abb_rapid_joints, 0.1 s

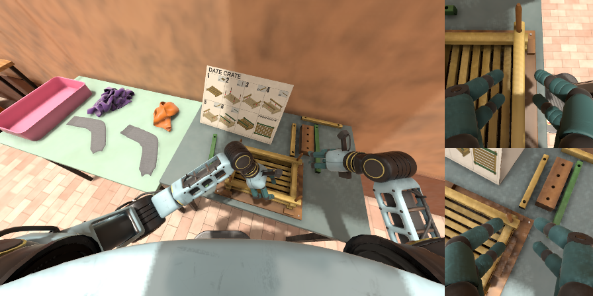R joints -30 34 26 135 44 -74 89, 402 -359 985, 57 9 -82, 15 -99 0, 37, tips 19 -27 131, 19 27 131, -19 27 131, -19 -27 131. L joints 22 0 -57 95 44 -81 45, 304 -169 924, -17 -56 -81, -96 29 0, 38, tips 19 27 131, 19 -27 131, -19 -27 131, -19 27 131. Torso joints 801. Base. Head 0 57. Camera 122 -2 1488, 54 0 -84, 0 -100 0
T_ROB_R: MoveAbsJ [-30.2,33.8,25.7,134.5,44.1,-74.0,89.4], vmax, fine, tool0;
T_ROB_R: g_MoveTo 37.5;
T_ROB_R: Set_thumb [18.6,-26.9,130.9];
T_ROB_R: Set_index [18.6,26.8,131.3];
T_ROB_R: Set_middle [-18.6,27.1,131.2];
T_ROB_R: Set_ring [-18.6,-26.9,131.0];
T_ROB_L: MoveAbsJ [21.8,-0.2,-57.0,95.5,44.1,-81.3,45.5], vmax, fine, tool0;
T_ROB_L: g_MoveTo 37.8;
T_ROB_L: Set_thumb [18.6,27.0,131.2];
T_ROB_L: Set_index [18.6,-27.0,130.8];
T_ROB_L: Set_middle [-18.6,-27.1,130.9];
T_ROB_L: Set_ring [-18.6,27.1,130.8];
Set_torso [801.3];
Set_base [0.0,0.0,0.0];
Set_head [-0.1,57.4];

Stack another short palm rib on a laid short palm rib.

T_ROB_R: g_MoveTo 37.8;
T_ROB_R: Set_thumb [18.6,-27.0,131.0];
T_ROB_R: Set_index [18.6,27.4,131.6];
T_ROB_R: Set_middle [-18.6,27.0,131.2];
T_ROB_R: Set_ring [-18.6,-26.8,131.0];
T_ROB_L: MoveAbsJ [25.3,-1.3,-54.1,102.7,46.4,-90.3,50.9], vmax, fine, tool0;
T_ROB_L: g_MoveTo 38.1;
T_ROB_L: Set_thumb [18.6,26.5,130.9];
T_ROB_L: Set_index [18.6,-27.5,131.0];
T_ROB_L: Set_middle [-18.6,-27.6,130.6];
T_ROB_L: Set_ring [-18.6,27.0,130.9];
Set_base [0.0,-0.1,0.0];
